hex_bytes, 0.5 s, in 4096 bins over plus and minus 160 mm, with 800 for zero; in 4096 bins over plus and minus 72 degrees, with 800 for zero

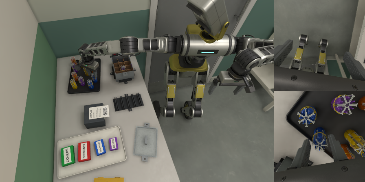R -284 854 739, 0 100 0, -89 0 45, 40. L 412 634 451, 0 100 0, -100 0 0, 110. Base. Camera 934, 1 81 58, 100 -1 0

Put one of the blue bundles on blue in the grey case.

8027FF80B800800800BF8800800800800800800000800800800
